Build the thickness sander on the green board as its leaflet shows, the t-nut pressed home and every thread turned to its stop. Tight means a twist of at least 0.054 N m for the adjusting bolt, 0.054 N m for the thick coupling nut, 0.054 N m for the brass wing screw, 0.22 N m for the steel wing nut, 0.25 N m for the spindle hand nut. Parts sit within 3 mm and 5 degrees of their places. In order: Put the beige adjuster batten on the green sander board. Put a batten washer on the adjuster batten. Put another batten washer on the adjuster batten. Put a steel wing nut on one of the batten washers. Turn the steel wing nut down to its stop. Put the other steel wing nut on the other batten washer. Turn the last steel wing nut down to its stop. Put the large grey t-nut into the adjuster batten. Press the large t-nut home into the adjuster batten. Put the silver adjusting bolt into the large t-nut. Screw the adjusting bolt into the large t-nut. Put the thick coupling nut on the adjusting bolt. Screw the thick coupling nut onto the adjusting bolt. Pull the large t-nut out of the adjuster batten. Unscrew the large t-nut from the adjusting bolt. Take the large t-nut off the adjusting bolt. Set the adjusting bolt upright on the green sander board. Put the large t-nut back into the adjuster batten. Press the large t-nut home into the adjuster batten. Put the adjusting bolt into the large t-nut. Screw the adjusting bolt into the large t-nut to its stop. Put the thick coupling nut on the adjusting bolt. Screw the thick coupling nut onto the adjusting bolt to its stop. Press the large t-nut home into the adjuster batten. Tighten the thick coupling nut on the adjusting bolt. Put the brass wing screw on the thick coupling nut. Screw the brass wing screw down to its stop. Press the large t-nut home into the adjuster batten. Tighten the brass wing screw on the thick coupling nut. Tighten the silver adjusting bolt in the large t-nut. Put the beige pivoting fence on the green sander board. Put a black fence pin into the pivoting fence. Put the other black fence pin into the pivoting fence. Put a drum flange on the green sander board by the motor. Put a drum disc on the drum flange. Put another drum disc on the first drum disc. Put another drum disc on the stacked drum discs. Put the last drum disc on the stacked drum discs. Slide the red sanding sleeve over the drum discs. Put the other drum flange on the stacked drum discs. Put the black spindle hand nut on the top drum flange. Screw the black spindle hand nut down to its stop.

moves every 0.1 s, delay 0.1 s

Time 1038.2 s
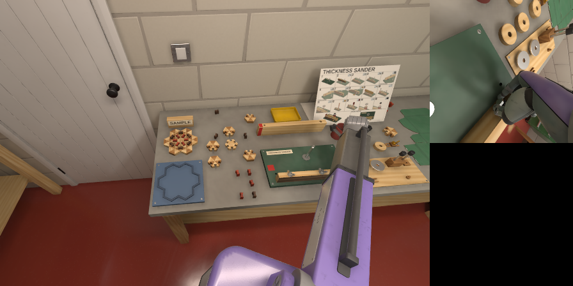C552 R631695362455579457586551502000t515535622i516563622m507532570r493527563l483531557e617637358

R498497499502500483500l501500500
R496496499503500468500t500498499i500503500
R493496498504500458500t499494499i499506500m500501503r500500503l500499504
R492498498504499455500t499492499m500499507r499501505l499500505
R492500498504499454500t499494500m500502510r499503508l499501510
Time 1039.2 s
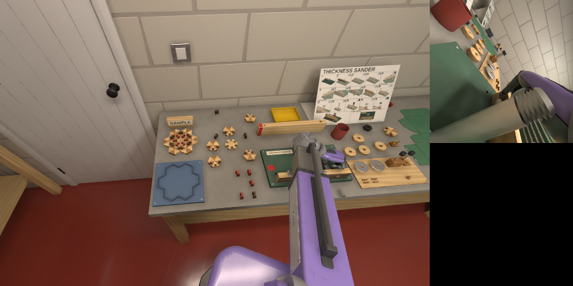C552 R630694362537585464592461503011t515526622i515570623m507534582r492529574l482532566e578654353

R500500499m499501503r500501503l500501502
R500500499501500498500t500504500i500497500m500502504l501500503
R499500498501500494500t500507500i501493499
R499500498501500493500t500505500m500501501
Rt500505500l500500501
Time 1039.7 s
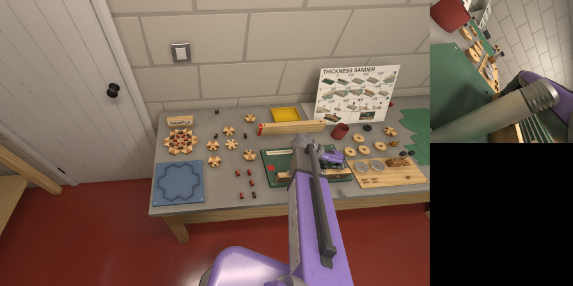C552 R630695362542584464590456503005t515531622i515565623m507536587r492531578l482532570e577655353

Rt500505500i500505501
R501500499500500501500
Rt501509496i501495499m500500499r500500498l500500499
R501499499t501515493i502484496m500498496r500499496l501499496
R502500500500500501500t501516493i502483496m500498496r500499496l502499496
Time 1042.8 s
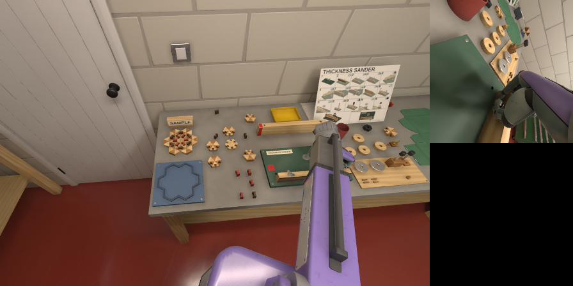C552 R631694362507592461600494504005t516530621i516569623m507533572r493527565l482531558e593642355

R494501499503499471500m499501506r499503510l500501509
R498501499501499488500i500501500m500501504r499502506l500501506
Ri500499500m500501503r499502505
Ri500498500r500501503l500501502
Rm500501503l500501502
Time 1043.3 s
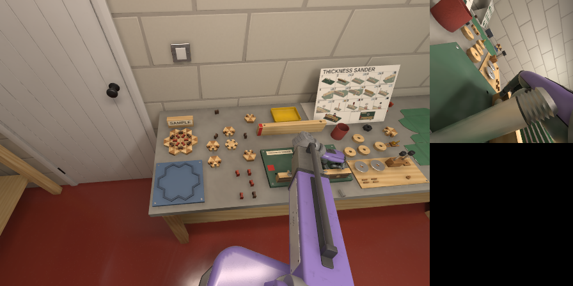C552 R630695362537585464592461503015t515523622i515573623m507535582r491531577l482532567e578654353

R500499499500500498500t500503500m500502505l500500504
R499500499501500494500t500506500i500496500l500500503
R499500499501500493500t500509501i500493500
Rt500510500i501491499
Rt500506500i501490499
Rt500504500
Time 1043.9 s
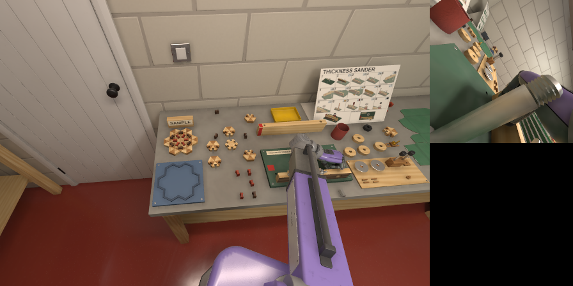C552 R630695362543583464589455503004t515532622i515566623m507537586r492531578l482532570e576657353

R501500499500500501500t501505498i500499500
Rt502517493i502488497m500498496r500499496l501499497
Rt504527486i504477492
Rt504528485i505472489m500498496r500499496l502499496
R501500499500500501500t504530485i506469487m500498496r500499496l502500496
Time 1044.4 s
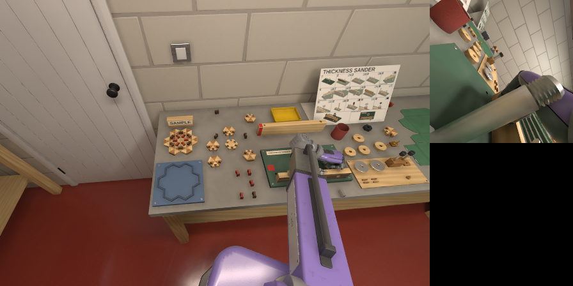C552 R630695362543583464589455503000t515536621i516562622m507535584r492530576l482531568e577656353

R502502499500500502500t503526488i505472490m500498496r500499496l502500496
R504503499499500511500t502519493i503481495m500499496r500499496l501499496
R506503498497500527500t502516494i503484496m500499496r500499496l501499496
R507503497496501540500t502520492i503480494m500499496r500499496l500499496
R507503498496501546500t503524489i504477492m500499496r500499496
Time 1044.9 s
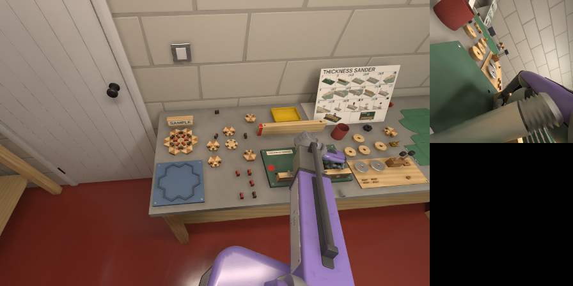C552 R631696362529588463596471504000t515536621i516562622m507533578r492529571l484530562e582651354

R507502498497500548500t503527487i504474490m500499496r500499496l500500498
R506502499497500550500t504530485i503470488m500500496r500500496
R506499499498499540500t504528485l501501499
R505498499499499522500t504527488i501485492m500500497r499501498l500501499
R505500497t503518493i500492496m500500498
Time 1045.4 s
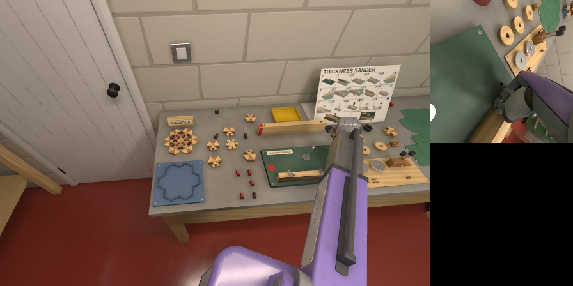C552 R630696362460581458589545502000t515542620i520548619m507532572r494527562l483530558e614638358

Rt502513496i499496498r497502501
Rt501509497i498499499
Rt501507497i499501500r499501501
R507499496t501502499i498504502m500500503r498502507l500500502
R508497496t501492500i497512503m500499507r498504511l500500509
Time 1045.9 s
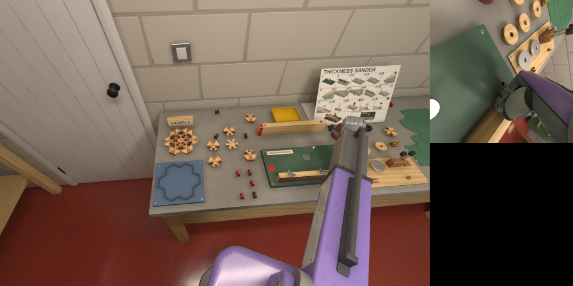C552 R630696363456579457587549503000t514543621i519550619m507532571r494527559l483531556e616637358

Rt501485501i497517504m500503514r498502514l500501512
R507497495500500498500t501486501i497518503r498504517l500501507
R501497495501500484500t500490500i497517502m499503508r498504513
R497497494503500469500t500496500i496518502m499502504r498505510l501501502
R494497495504500459500i496513501l500501505
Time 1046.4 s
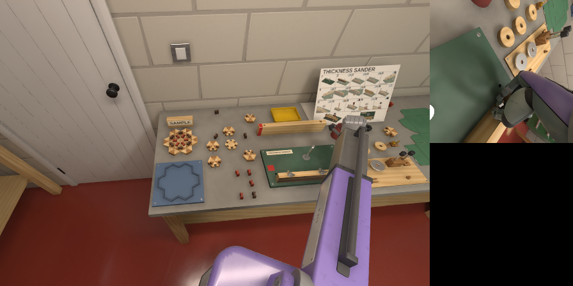C552 R631695363463582457591542503006t515527622i517563622m507535585r492530576l482531566e613637358

R492498498504500455500i499500500m500501501r499500500
R492500498504500454500r500499498
R492501498504500457500i499497500
R495500498502500471500i499497500
R498500499501500487500
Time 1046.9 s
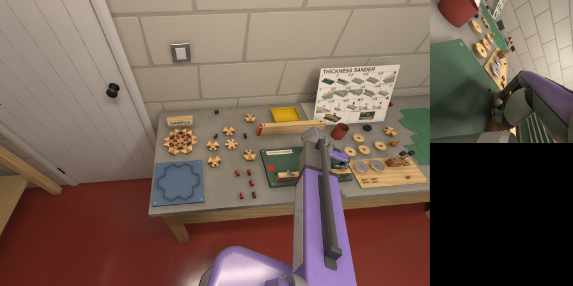C552 R631695362528589463596471503012t515526622i515571623m506536587r491532579l482532571e582650353

hold
Ri500499500
hold
R499499499500500498500t500504500i501494500
R499500499500500494500t500507500i501493499
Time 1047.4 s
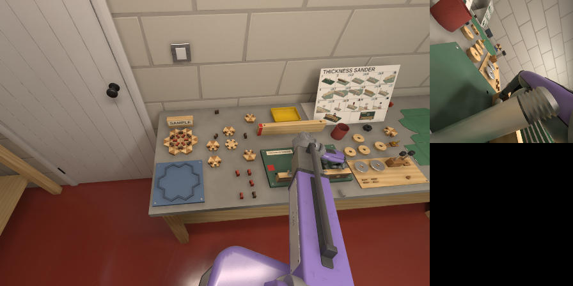C552 R630695362538585464592461503011t515526622i515568623m506536587r491532579l482532571e578654353

R499500499500500494500t500510500
Rt500505500i500501500
Rt500500499i500503500
Rt501512495i501489498m500499498r500499497l501500499
R501501499501500501500t503525488i504475492m500498496r500499496l501499496
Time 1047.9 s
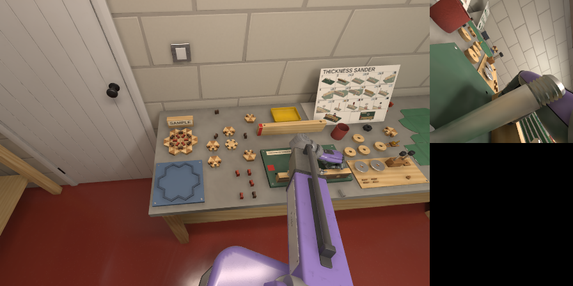C552 R630695362543583464589455503003t515532622i516566622m506536587r491532579l482532570e577656353

R503503499500500502500t504532483i506466487m500498496r500499496l502499496
R504503499499500512500m501498496r500499496l502499496
R506502498498500527500i506468487m501498496r500499496l502500496
R507502498497500540500i506468486m500499496r500499496l501499496
R508502498496500546500t505528486i506467486m500499496r500499496l501499496
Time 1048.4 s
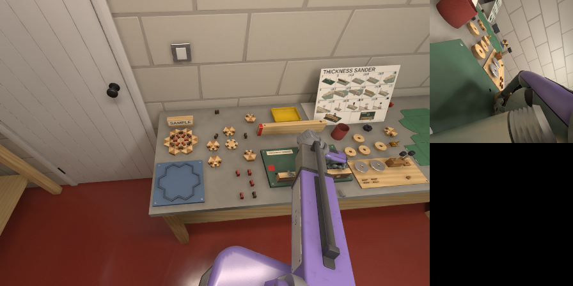C552 R631696362522590462597477503000t515537620i516563622m507533580r491530573l484531564e582651353

R508502498496500549500m500499496r500499496l500499496
R507502499496500550500t505529485i506469487m500499496r500499496
R505502499497500540500m500499496r500499496
R502501499499500522500m500499496r500499496l501501498
hold
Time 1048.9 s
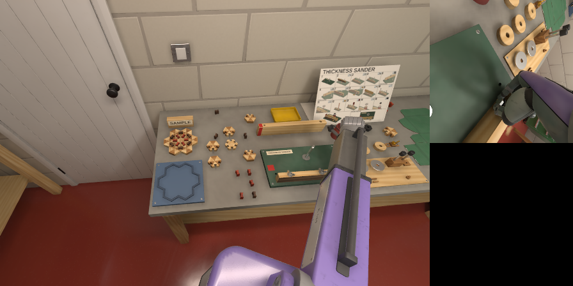C552 R631695362457579457587548502000t516536621i516562622m507532574r492527566l483530558e614637359

Rm500500497r499501499l500501499
hold
Rt503523489i504476491
R500501498t501508497i501492498m500500501r500500501
R501500499t500499500i499500500
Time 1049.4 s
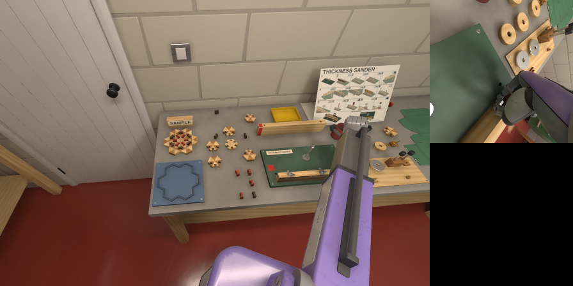C552 R631695362456579457587550502000t515536621i519562622m507532571r492527564l483531556e617637359

Ri497501500
R501499500501500497500i499500500
R499497499502500483500t500500499i499501500
R496496499502500468500t500498500i499503500
R493496498503500459500t500494500i499506500m500501503r500500503l500500504
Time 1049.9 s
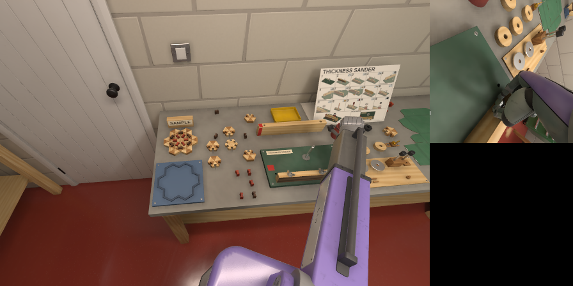C552 R631695362467585458593537503000t515533621i516564623m507532572r492527565l483531557e613637358

R492498499504499455500t500491500i500506500r499501506
R492500498504499455500t500493501i500505500m500502510l500501509
R492501499504499457500t499497501i499505500m500502507r499503507l500500505
R495501499503500471500t500500501l500500506
Rt500501500m499501503r500502505l500500505
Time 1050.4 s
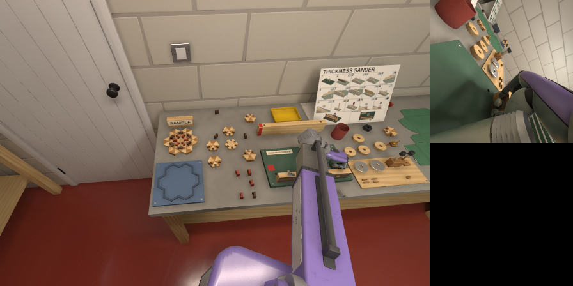C552 R630694362533587464594466503013t515524622i515571623m507534581r492529573l482531564e582650353

R500500499500500497500i500499500m499501503
Rm500501503r500501502
Rm500501503l500501502
R500500499500500499500t500503500i500497500m500501503l500502502
R500500499500500495500t500507500i500494499
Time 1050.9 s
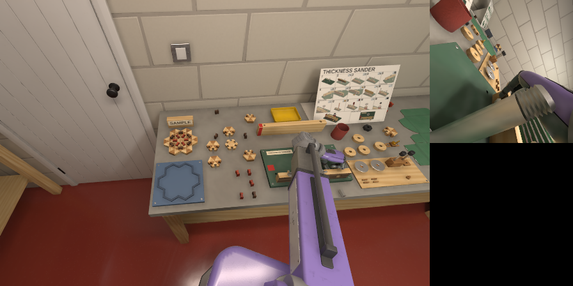C552 R630695362538585464592460503013t515525622i515571623m506536585r491531578l482531569e578654353

R500500499500500494500t500510500i501491499l500501501
Rt500509500i501490499
Rt501505498i501494499m500500499r500499498l500499500
Rt502515493i503484496m500498496r500499496l501499497
Rt503525486i504474490l501499496
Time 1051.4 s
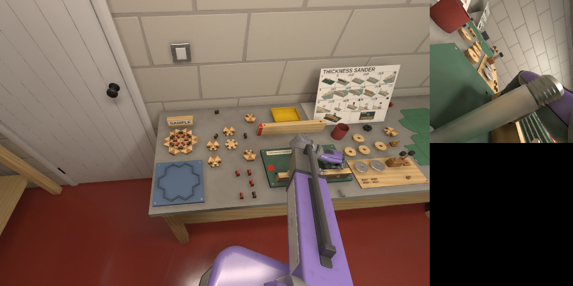C552 R630695362543583464589455503001t515534622i516562622m506536586r491531578l482532570e577656353

Rt502521490i503477492m500498496r500499496l502499496
R501501499500500501500t502517494i501483494m500498496r500499496l502500496
R503503499500500502500t503514496i501485496m500498496r500499496l502500496
R504503499499500512500t503515495m500499496r500499496l501499496
R505503498498500527500t503518493i503481494m501499496r500499496l500499496
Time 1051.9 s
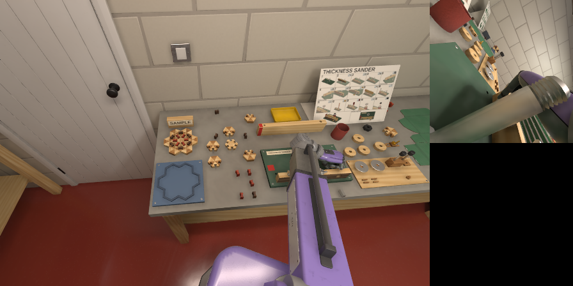C552 R631695362541584464590457503000t515535621i516562622m506533580r492530572l484531563e577656353

R507503498497501540500t503521491i503477492m501499496r500499496
R507503498496501546500t504524489i504474490m500499496r500499496l500500498
R507502499496500548500t504527488i505470488m500499496r500499496l500501498
R506502499497500550500t504530485i506467486m500500497r500500496
R504502499498499540500t505531484i507466485m500500497
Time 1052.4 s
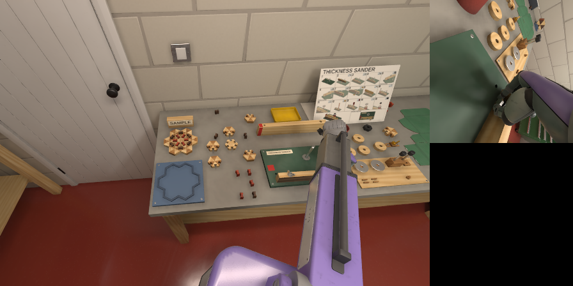C552 R631696362478588458597526503000t516535621i516561622m507531574r492528567l483531558e600640356

R502501499499499522500t505532483r500500497
Rt504531483i506468485m500501498r499501499l501500500
Rt504530484i506469486m500501498
Rt504529485i506470487
Rt503522490i504477491r499501500l500500501
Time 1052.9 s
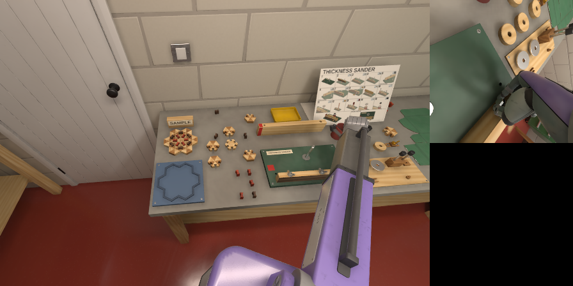C552 R631695362456579457586550503000t516535621i516561622m507532570r493527562l483531556e617637358

R500501499t501508497i501492498m500500501r500501500l500500501
R501499499t500499500i501500500r500500501l500500501
R501499499500500501500i501500500r500500501l501500500
R501498499500500497500t500499500i500501500r499500500
R498497499501500483500r500500499
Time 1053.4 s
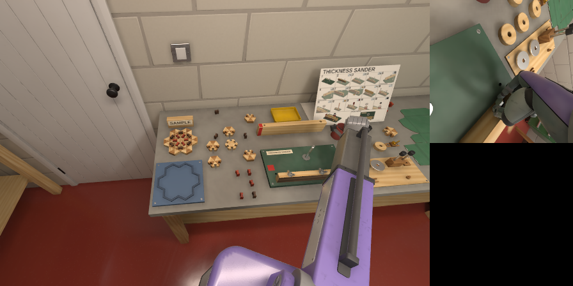C552 R631695362456579457586550503000t516533622i517563622m507532571r493527563l483531557e617637358

R495496499503500468500t500498499i499502500
R493496499504500458500t499494500i499506501m500500504r500500503l500500504
R492498499504500455500t499493500i499507501m500501508r499502507l500500508
R492500499504500454500t499496501i499505501m500501506r499501507l500500506
R493501499504499457500m500500507r499503509l500501508
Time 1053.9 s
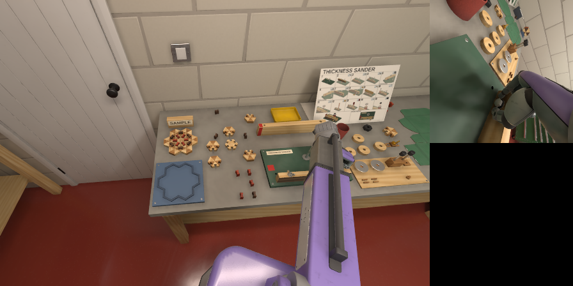C552 R631695362507592461600493503009t515527621i515569623m507533577r493528568l482530561e593642355

R495500499503499471500m499503508r499502506l500501506
Rr499502505l500501506
R500500499500500497500i500499500m499503505r499501503l500501502
Rr500501502l500501502
Rl500501502
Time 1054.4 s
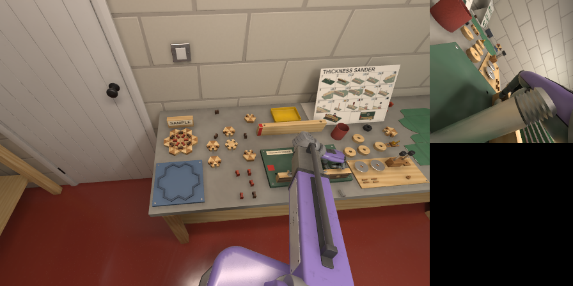C552 R630695362538585464592461503011t515526622i515570623m506536586r491531577l482532569e578654353

R500500499500500498500t500504500i500494500
R499500499500500495500t500507500i501493499
R499500499501500494500t500505500
Rt500505500
Rt500505500i499505501
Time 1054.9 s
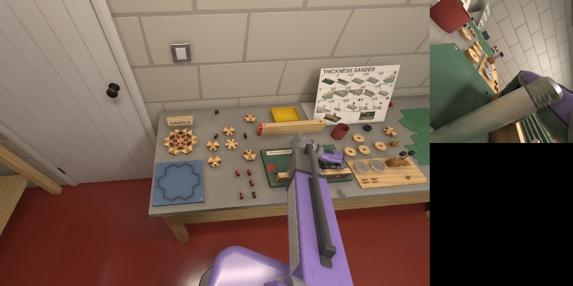C552 R630695362543583464589455503003t515532622i516563622m506536587r492531578l482532570e577656353

Rt500500499
Rt501512495i501491498m500499498r500499498l501500499
Rt503524488i504475492m501498496r500499496l501499496
R502500499500500501500t504532483i506467487m501498496l502499496
R503503499499500503500m501498496r500499496l502499496
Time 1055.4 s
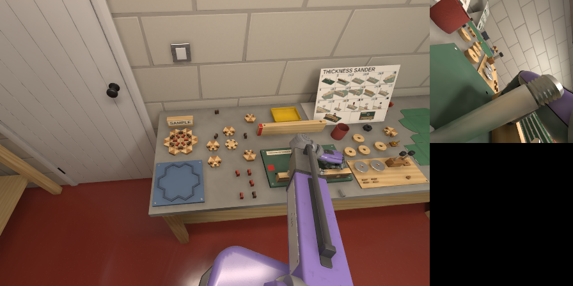C552 R630695362543583464589455503000t515536621i516562622m506535584r492531575l482532568e577656353

R504503499499500512500m500498496r500499496l502500496
R506502498498500526500t505530484m500499496r500499496l501500496
R507502498497500539500t505529484m500499496r500499496l501499496
R508502498496500546500t505528485m500499496r500499496l500499496
R507503498496500549500m500499496r500499496
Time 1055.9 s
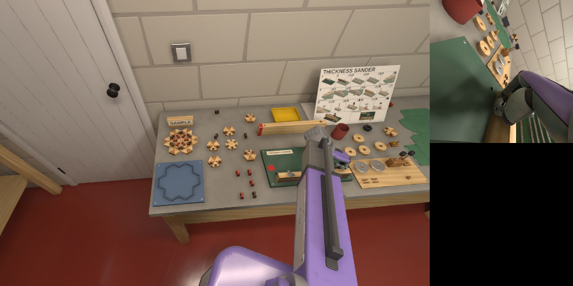C552 R631696362508592461600493504000t515537620i516563622m507533578r492529570l484531561e587647354

R507503499496500550500m500499496r500499496l500500498
R505502499497500540500m500499496r500500496l501501498
R503501499499500522500
Rt503529484m500500497r499501498
hold
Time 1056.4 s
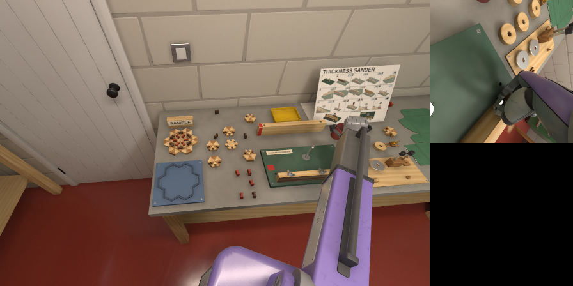C552 R631695362455579457586550502000t517537620i516562622m507532573r493527563l483531557e617637359

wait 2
R500502499500499502500t501515493i502484495r500501500l500500501
R501502499500499503500t500500501i500501500r501500500l501500500
R501502499500500502500t500499500r500500501l501500500
R500501500501500498500r499500501l501500500
R498499499502500483500t500500499i500501500
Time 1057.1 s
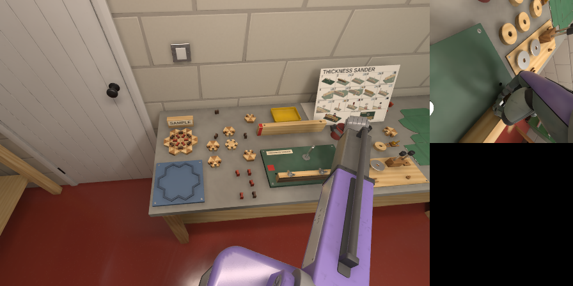C552 R631695362455578457586551503000t517535621i516564622m507532571r494527562l483531556e618637359

R496497499503500468500
R493497498504500459500t500497499i500505500m500500501r500500501l500500501
R492498499504500456500t499491500i499508501m500500506r499501505l499500502
R492500499504500455500t498489501m500502510r499501506l499501507
R492501499504499456500t499493501i499506500m500502507r499503510l499501511
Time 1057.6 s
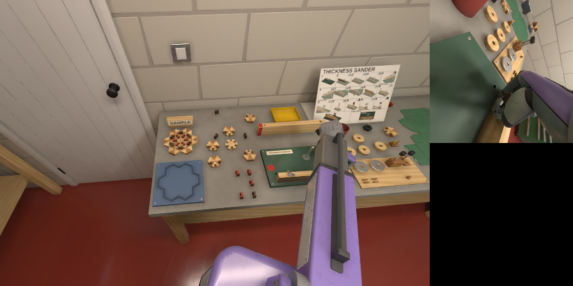C552 R631695362498592461600503503004t516530621i516568622m507532573r493527565l483531557e594642355

R495500499503499471500i499505500m500501504r499503509
R498500500501499487500m499501503l500501504
Ri500502500m499501503l500501502
R500500499i500499500m500501503r500501502l500501502
Ri500498500m500501503l500500504
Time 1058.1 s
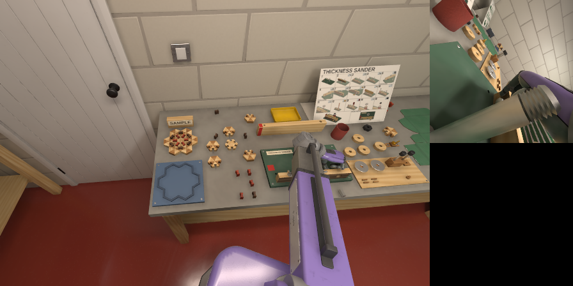C552 R630695362537586464592462503016t515523621i515575623m506534582r491531576l482532567e578654353

R500499499500500498500t500503501i500496500m500502504
R499500499500500494500t500506501i500493500
R499500499501501494500t500509500i501491499
Rt500511500i501489499
R501499499500500499500t500505500i501491499
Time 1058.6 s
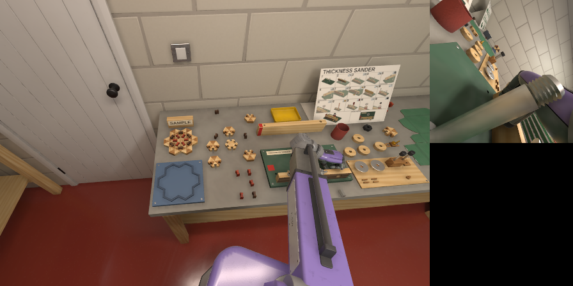C552 R630695362541584464590457503008t515529622i515568623m506536586r491532578l482532571e577656353

Rt500504500i499504500
R500500499t500505497i500497499l501500500
R500500499500500501500t502519492i502483496m500499497r500499496l501500497
Rt504529485i506468489m500498496l502499496
Rt504530484i506466487m500498496r500499496
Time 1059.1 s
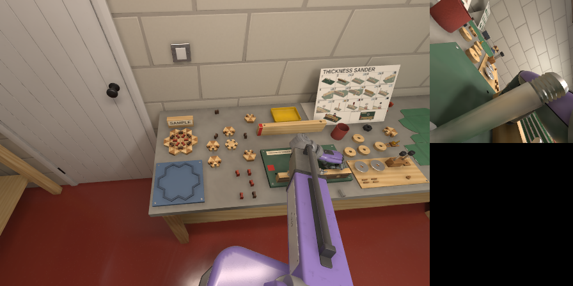C552 R630695362542583464590456503000t515536621i515565623m506536586r491531578l482532570e577657353

R501500499500500501500t505531483i507465485m500498496r500499496l502499496
R502502499500500502500t503524489i505472490m500498496r500499496l501499496
R503503499499500511500t502515494i503481495m500499496r500499496l501499496
R505503499498500527500t502515494i503483495m500499496r500499496l501500496
R506502499497500540500t503518492i504479493m500499496r500499496l501500497
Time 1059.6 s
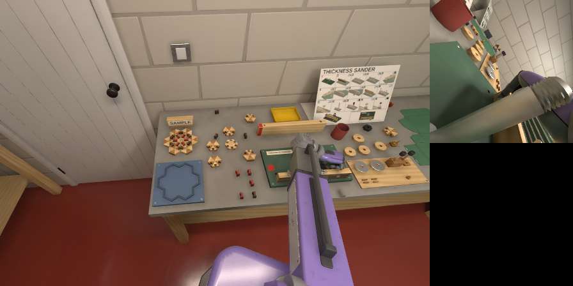C552 R630696362537586464592462503000t515538621i516564622m506533579r492530572l483530563e579655353

R507501499496500546500t504522491i504475492m500499496r500499496l501500497
R507501499496500548500t504525488i504472490m501499496r500499496
R506499500496500549500t503526486i503476490m501499496r500500496l500501498
R504498500498500540500t503527484i504476489m500500497r500500496
R503499500500499522500t501522488i503479491m500500497l500501499
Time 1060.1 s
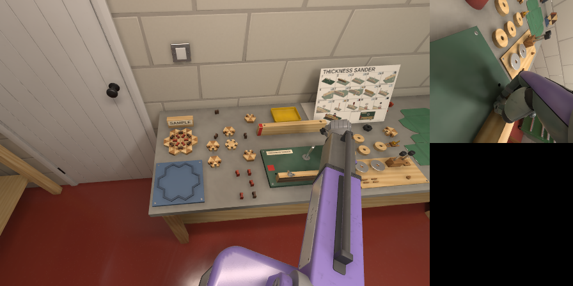C552 R630697362469585458594535503000t518540620i517557621m507532573r493527564l484530558e608639357

R502501500500499509500t499518491i501482493m500501498r498503502
Rt499515493i501483494m500501498
hold
Rt499514493i503482494r498502503
R503500499t499504498i500494499m500500501r499500502
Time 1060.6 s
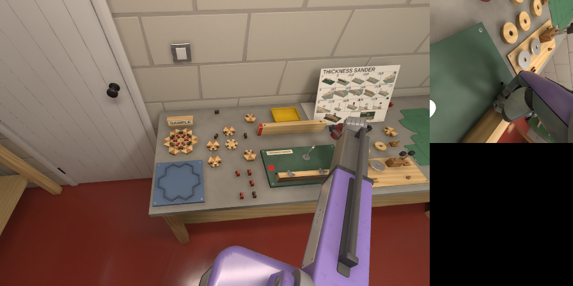C552 R630696362455579457586550502000t519542620i517560622m507533570r494527558l483531556e617638358

R504499500t499499500i499501500r500500501l501500500
R503499500500500502500t499498500r500500501l501500500
R502498500501500498500i500501500l500500501
R500497499502500484500t498500499i500501500l500500501
R497495498503500468500t498497499i500504500m500500502r499500503l500500502
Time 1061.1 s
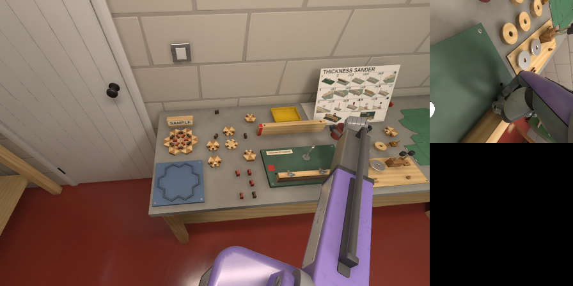C552 R631696362456579457587550502000t520538621i516562622m507533571r495526558l483531556e617637358

R494495498503500458500t496492499i499509500m500500503r498501507l501499504
R492497498504499455500t495489500i499511500m500500507r498502512l501499507
R492500499504499455500t496490501i500511500m500501505r498502509l500501506
R492501499504500458500t498496501m499503510r498504509l500501505
R495501500503500472500i500505500r499503506l500502508
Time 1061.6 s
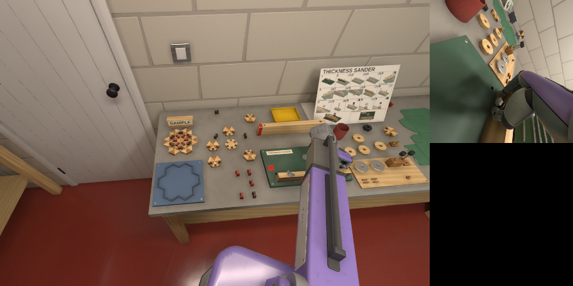C552 R630695362514591462599487504012t515526621i515573623m507533577r493528569l482530562e587646354

R498500500501500487500i499499500m499502507
Rt500501500i499496500r500501503
Ri499494500m500501503r500501502
R500500499i500495500r500500502
Ri500496500
